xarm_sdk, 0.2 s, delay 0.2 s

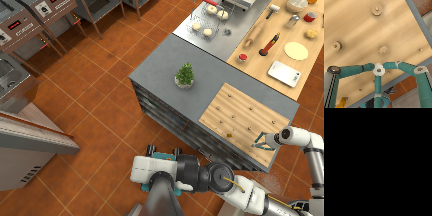R 242 -578 63, 0 0 -100, -100 7 0, 21, tips 0 -15 199, 16 9 200, -15 8 199. Base. Camera 38 -5 1023, 36 6 -93, 14 -99 -1
arm.set_servo_cartesian([242.3, -577.6, 62.7, 179.9, -0.3, -93.8])
arm.set_gripper_position(102)
arm.move_thumb(0.0, -15.0, 199.2)
arm.move_index(16.4, 9.5, 199.6)
arm.move_middle(-14.7, 8.4, 199.4)
base.move(0.0, 0.0, 0.0)

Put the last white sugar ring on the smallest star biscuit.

arm.set_servo_cartesian([312.5, -500.9, 105.7, 179.9, -0.2, -93.8])
arm.set_gripper_position(31)
arm.move_thumb(0.0, -9.8, 197.9)
arm.move_index(9.0, 4.9, 197.2)
arm.move_middle(-7.7, 4.0, 197.1)
base.move(-0.1, 0.0, 0.0)
